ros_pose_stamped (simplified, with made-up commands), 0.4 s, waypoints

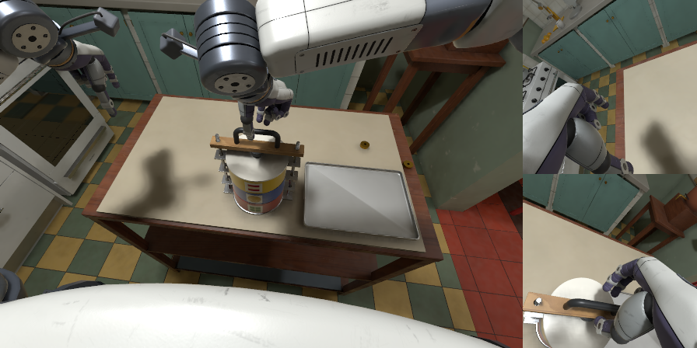R 452 59 281, -3 5 -100, 94 -34 -4, 37, tips 15 21 124, 23 73 126, 6 73 125, -10 40 66, -21 38 59. L 500 388 286, 0 0 -100, -92 -40 0, 59, tips 15 4 124, 15 -97 126, 6 -44 74, -10 -40 66, -22 -39 60. Base. Head 7 56. Camera 121 8 603, 56 7 -83, 13 -99 0
right_pose: {position: {x: 0.4515, y: 0.0585, z: 0.2806}, orientation: {x: -0.819, y: -0.574, z: -0.003, w: 0.029}}
right_gripper: {position: 0.0373}
right_thumb: {thumb_x: 0.0154, thumb_y: 0.0209, thumb_z: 0.1241}
right_index: {index_x: 0.0234, index_y: 0.0734, index_z: 0.1255}
right_middle: {middle_x: 0.0060, middle_y: 0.0728, middle_z: 0.1252}
right_ring: {ring_x: -0.0098, ring_y: 0.0403, ring_z: 0.0658}
right_little: {little_x: -0.0211, little_y: 0.0385, little_z: 0.0590}
left_pose: {position: {x: 0.5004, y: 0.3877, z: 0.2857}, orientation: {x: 0.836, y: -0.548, z: 0.002, w: 0.001}}
left_gripper: {position: 0.0591}
left_thumb: {thumb_x: 0.0149, thumb_y: 0.0037, thumb_z: 0.1243}
left_index: {index_x: 0.0150, index_y: -0.0972, index_z: 0.1256}
left_middle: {middle_x: 0.0061, middle_y: -0.0436, middle_z: 0.0743}
left_ring: {ring_x: -0.0102, ring_y: -0.0399, ring_z: 0.0659}
left_little: {little_x: -0.0215, little_y: -0.0393, little_z: 0.0596}
base: {forward: 0.0000, left: 0.0000, turn_left: 0.000}
head: {pan: 0.126, tilt: 0.977}

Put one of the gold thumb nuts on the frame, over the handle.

right_pose: {position: {x: 0.5043, y: -0.0917, z: 0.2938}, orientation: {x: -0.782, y: -0.623, z: -0.004, w: 0.024}}
right_gripper: {position: 0.0382}
right_thumb: {thumb_x: 0.0154, thumb_y: 0.0199, thumb_z: 0.1241}
right_index: {index_x: 0.0240, index_y: 0.0737, index_z: 0.1254}
right_middle: {middle_x: 0.0060, middle_y: 0.0730, middle_z: 0.1252}
right_ring: {ring_x: -0.0098, ring_y: 0.0401, ring_z: 0.0657}
right_little: {little_x: -0.0209, little_y: 0.0385, little_z: 0.0591}
left_pose: {position: {x: 0.5000, y: 0.3883, z: 0.2857}, orientation: {x: 0.836, y: -0.548, z: 0.002, w: 0.001}}
left_gripper: {position: 0.0593}
left_middle: {middle_x: 0.0061, middle_y: -0.0436, middle_z: 0.0744}
left_ring: {ring_x: -0.0103, ring_y: -0.0398, ring_z: 0.0657}
left_little: {little_x: -0.0208, little_y: -0.0395, little_z: 0.0591}
head: {pan: 0.129, tilt: 0.976}
